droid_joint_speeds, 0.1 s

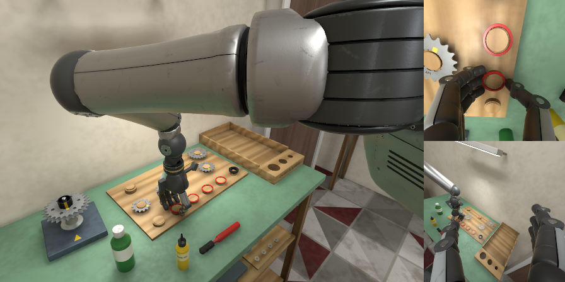R joints 41 52 -4 133 -66 2 165, 512 -112 537, 51 81 -28, 85 -43 31, 126, tips 0 -75 145, 23 74 147, 0 74 147, -23 74 147. L joints 77 55 -112 92 -58 -8 154, 482 366 29, 0 -1 -100, -87 -49 0, 39, tips 0 28 144, 23 -24 146, 0 -29 147, -23 -25 146. Torso joints 857. Base. Camera -116 427 603, 84 -24 -49, -27 -96 2

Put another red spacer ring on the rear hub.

[0.00, 0.00, 0.00, 0.00, 0.00, 0.00, 0.00, 0.00, 0.000, 0.000, 0.000, 0.000, 0.000, 0.000, 0.000, 0.000, 0.000, 0.000, 0.000, 0.000, 0.06, 0.05, 0.03, 0.07, -0.08, 0.01, 0.02, 0.81, 0.000, 0.000, 0.000, 0.000, 0.000, 0.000, 0.000, 0.000, 0.000, 0.000, 0.000, 0.000, 0.000, 0.000, 0.000, 0.00]
